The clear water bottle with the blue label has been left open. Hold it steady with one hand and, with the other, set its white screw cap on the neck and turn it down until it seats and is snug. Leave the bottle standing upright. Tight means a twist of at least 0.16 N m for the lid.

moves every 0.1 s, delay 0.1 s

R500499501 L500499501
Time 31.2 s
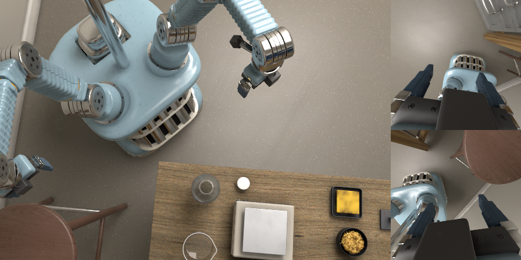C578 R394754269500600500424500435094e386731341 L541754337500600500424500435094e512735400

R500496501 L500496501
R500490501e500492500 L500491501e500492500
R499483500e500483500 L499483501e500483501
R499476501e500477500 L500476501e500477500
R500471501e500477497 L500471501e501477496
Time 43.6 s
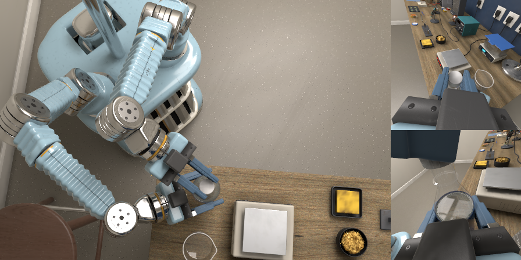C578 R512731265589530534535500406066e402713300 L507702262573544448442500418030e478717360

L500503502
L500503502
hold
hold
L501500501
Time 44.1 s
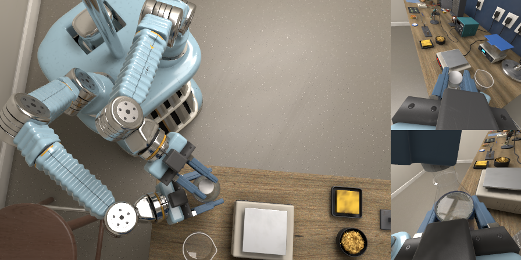C578 R512731265589531534535500406066e402713300 L507703262574542447442500419030e478716361

L501497501
L501496502
L500496502
hold
hold
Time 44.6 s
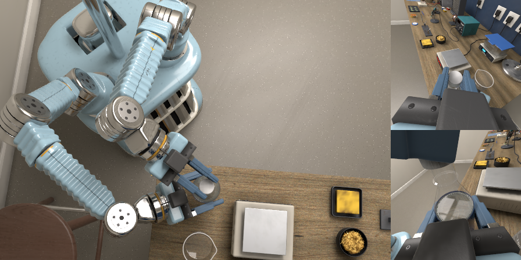C578 R512731265589531534535500406066e402713300 L507702262573544448442500418030e477717360

hold
L501498501
hold
L501500501
L500501501
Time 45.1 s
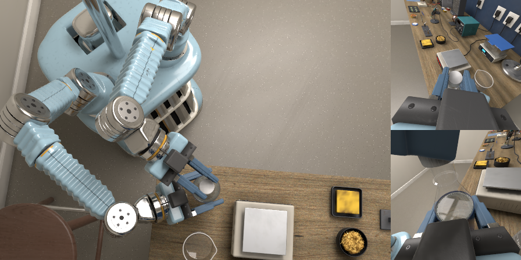C578 R512731265589530534535500406066e402713300 L507702261573544448442500418030e477717360

L500502501
L500503501
L501503502
hold
L500499502
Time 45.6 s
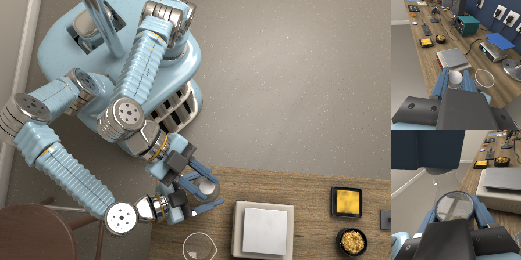C578 R512731265589530534535500406066e402713300 L508704261573543448442500418030e478716361

hold
hold
L500500501
L500501501
L500501501
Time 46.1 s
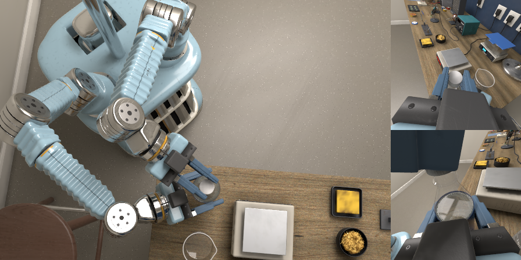C578 R512731265589530534535500406066e402713300 L507704261573544448442500418030e478716361

L500501501500501500500
L500500501500506500500
L500499500500514500500
L500499500500523500500
L499499500500530500500
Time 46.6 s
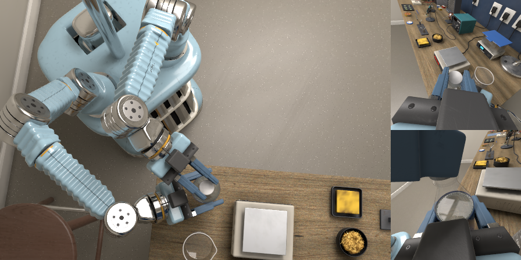C578 R512731265589531534535500406066e402713300 L507705261569544442435500424030e481713366

L499500500500533500500
L498500500500535500500
R500498502 L498500501500535500500
L498500501500534500500
L497500500500534500500
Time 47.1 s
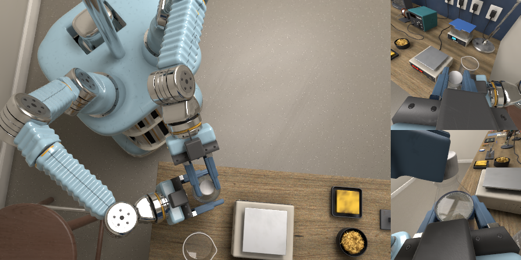C578 R512731265589531534535500406066e402713300 L507705261527544414405500470030e499708385

L497500500500534500500
L497500500500534500500
L498500501500534500500
L497499501500534500500
L498499501500532500500
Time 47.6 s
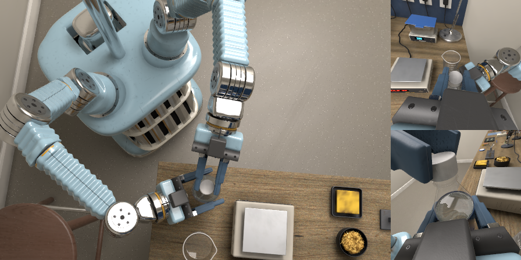C578 R512731265589531534535501406066e402713300 L506705261475544414404500528030e514713384

L498499501499525500500
L499499501499517500500
L500499501500509500500
L500499501
hold
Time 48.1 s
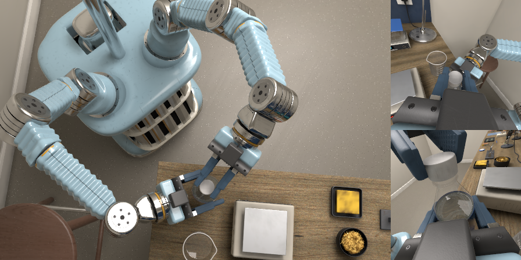C578 R512731265589531534535501406066e402713300 L505705261445544429421500562030e520723367

hold
L500499501500500500517
hold
hold
hold
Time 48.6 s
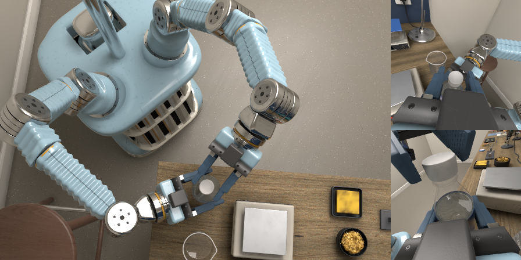C578 R512731265589531534535501406066e402713300 L505705261444544430422500562047e521723367

L500498501500495500500
L500498501500486500500
L501499501500474499500
L502500500500463499500
L503499501500456500500
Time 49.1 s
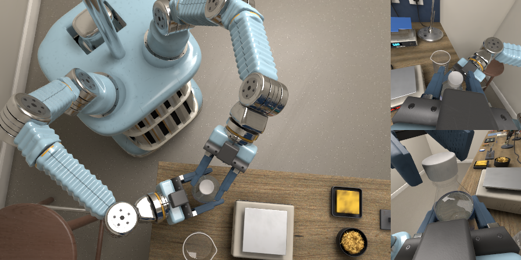C578 R512731265589531534535500406066e402713300 L505705260458544421412500547047e519718376

L503498502500454500500
L503498502499454500500
L503498502499452499500
L503496502499451499500
L503495502499452499500
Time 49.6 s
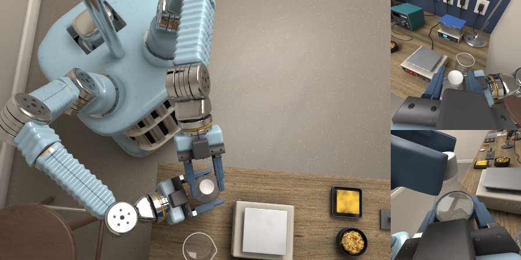C578 R512731265589531534535500406066e402713300 L507706260532545417407500464047e494708382

L502495503499456499500
L500496504499466499500
L499498504499478499500
L500499503500489499500
hold
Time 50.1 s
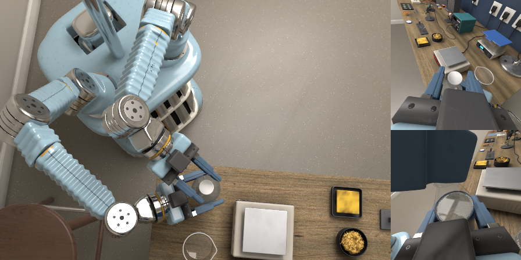C578 R512731265589530534535501406066e402713300 L508705261571544446440500420047e479715364

hold
L500498502
L500498502499500500460
L500498502499500500460
L500498502500500500461
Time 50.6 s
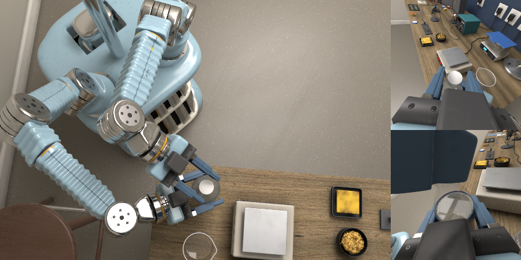C578 R512731265589531534535500406066e402713300 L508705261574544448442500418039e477716362

hold
L500498501500501500500
L500498501500506500500
L500498501500513500500
L500499501500522500500
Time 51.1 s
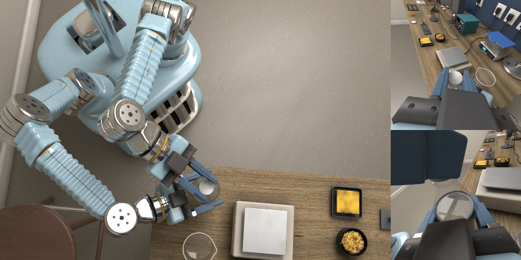C578 R512731265589531534535501406066e402713300 L507705261572544446440500420030e478715363

L499499500500530500500
L499499500500534501500
L498499500500535500500
L497499501500534500500
L497500501500534500500
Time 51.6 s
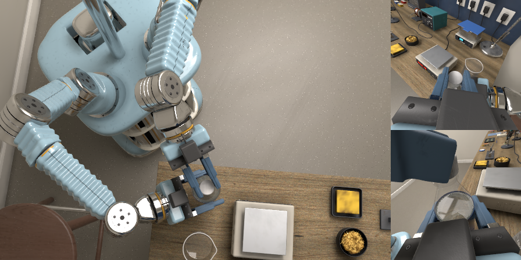C578 R512731265589531534535500406066e402713300 L507706260538544419409500458030e494708383

L498500501500534500500
L498500501500534500500
L498499501500534500500
L498499501500534500500
L498499501499534500500
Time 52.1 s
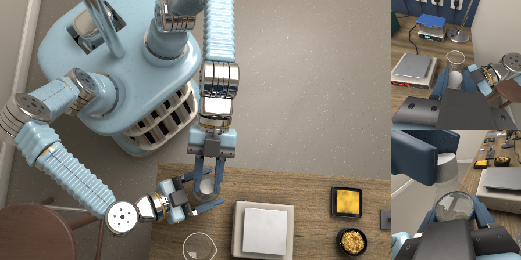C578 R512731265589531534535501406066e402713300 L506706261486544411401500515030e510711386

L498498501499533500500
L499499502499526500500
L499499501499517500500
L500499502499509500500
L500499501500504500500
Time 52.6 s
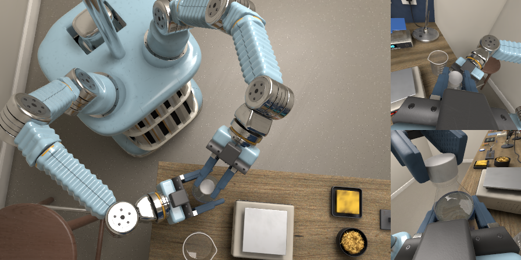C578 R512731265589531534535501406066e402713300 L505706261447544428419500559030e520721370

hold
hold
hold
L501499501500500500516
hold
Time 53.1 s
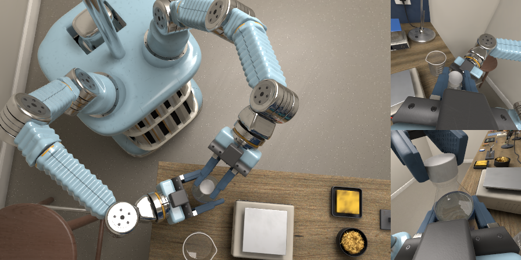C578 R512731265589531534535501406065e402713300 L505706261444544430422500562030e520723368

hold
L499498501
L499498501500496500500
L500498501500487500500
L500498501500475499500
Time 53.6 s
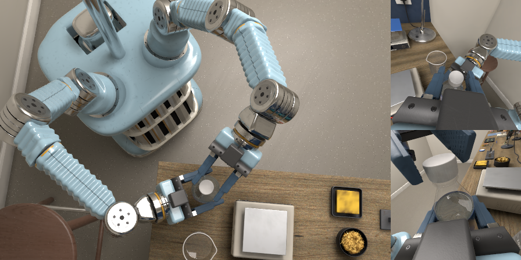C578 R512731265589531534535501406065e402713300 L505706260447544427419499559046e520720372

L501499500500464499500
L502499501500457499500
L503499502500454500500
L503497503499454500500e459486507
L503497502499453500500
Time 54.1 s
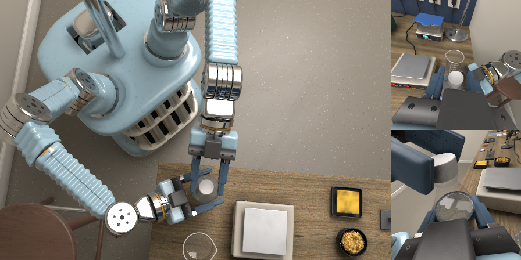C578 R512731265589531534535500406065e402713300 L506707260496545411400500504046e507709387

L504496502499452499500
L503495502499452499500
L502495503499455499500
L500497504499465499500
L499498504499477499500
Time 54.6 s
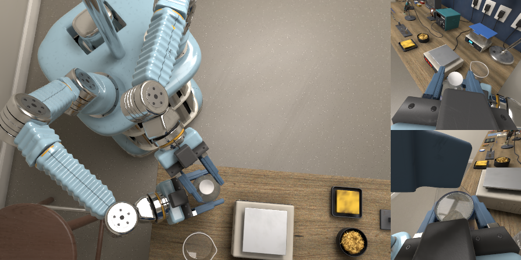C578 R512731265589531534535500406065e402713300 L508706260560545434426500432046e485711372

L500498503499489499500
hold
L500498502500499500500
hold
hold
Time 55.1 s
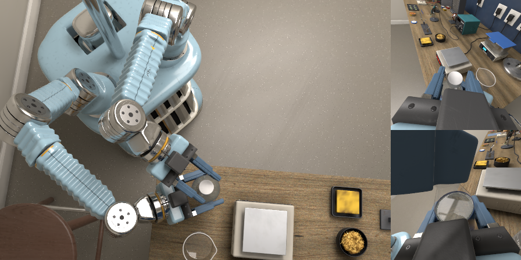C578 R512731265589531534535500406065e402713300 L508706261573544448442500419046e478716362

L500498502500500500460
L500498502500500500460
L500499501500500500460
L500499501500500500490
L500499501500500500490
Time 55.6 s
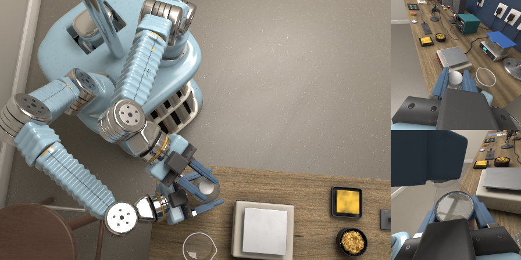C578 R512731265589531534535500406065e402713300 L507706261573544448442500418030e478716362

L500499501500505500490
L500499500500512500500
L500499500499522500500
L500499500500529500500
L499500500500533500500
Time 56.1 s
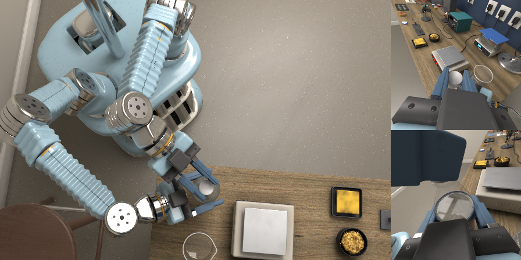C578 R512731265589531534535500406066e402713300 L507706261561544434426500432030e487710375

L498500500500534500500
L498500501500534501500
L498500501500534501500
L498500501500535500500
L498500501500534500500
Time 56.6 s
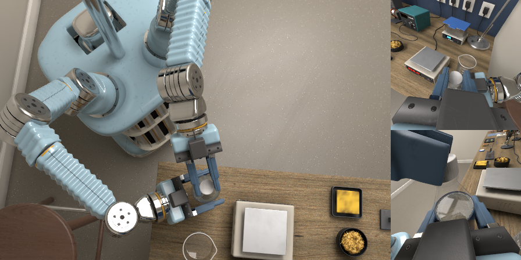C578 R512731265589531534535500406065e402713300 L506706260519544412402500479030e501708387

L498500501500534500500
L498500501500534500500
L498500501500534500500
L498499501500533501500
L499499501500527501500
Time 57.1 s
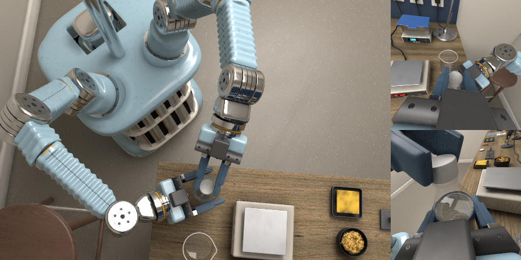C578 R513731265589531533535501406066e402713300 L505706261463544418409500542030e518717377

L499499502499520500500
L499499502499513500500
hold
hold
hold
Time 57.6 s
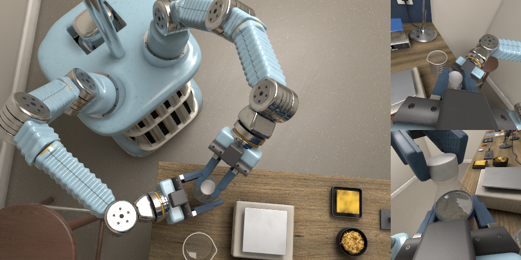C578 R512731265589531532534501406066e401713301 L505706261445544429421500561030e520723368

hold
R500498502499498500528 L499499501500501500526
hold
hold
hold
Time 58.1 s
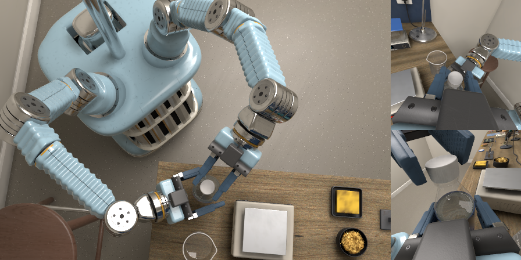C578 R512730265589531533535500406084e401713301 L505706261445544429421500561048e520723368

R499499501 L500499502
R490498498 L504497509
R479497494 L509495518
R466495489 L515492529
R458494486 L520491535
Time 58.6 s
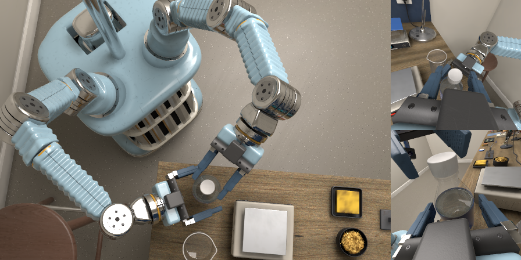C578 R508730263589531534535500406094e400713301 L507705264444544429421500562056e521722371

R454493484 L522490538
R455493484 L521491537
R463495487 L517493530
R474496492 L511494521
R486497496 L506497511500501500500
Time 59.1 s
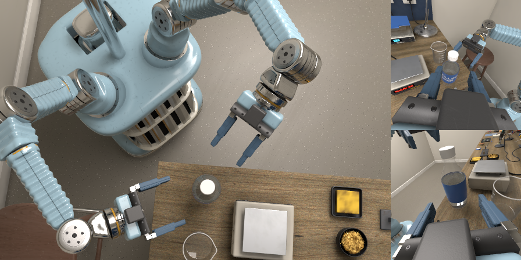C578 R488728256589531533535500406094e393712304 L517701281445543429421500561056e525718386

hold
hold
hold
L499498502
hold
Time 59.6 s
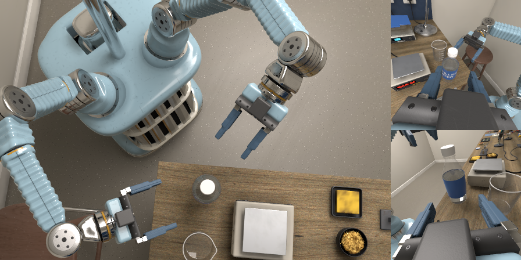C578 R484728254589531534535500407094e392712304 L518701283444544429422500562056e526718388

hold
hold
hold
hold
hold
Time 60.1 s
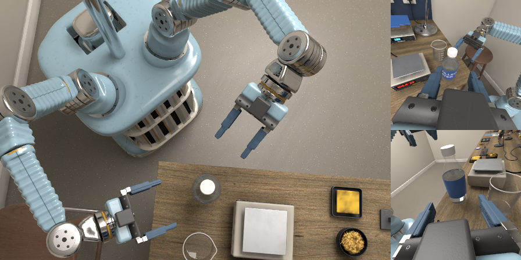C578 R484728254589531534535500407094e392712304 L518701283444544429422500562056e525718388

hold
hold
hold
hold
hold
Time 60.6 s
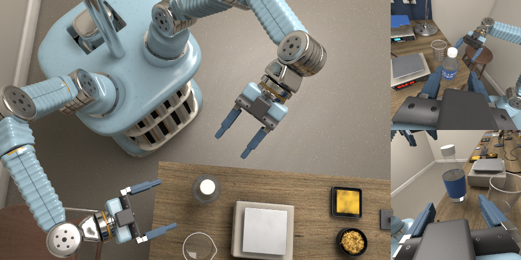C578 R484728254589531534535500407094e392712304 L518701283444544429422500562056e525718388

done
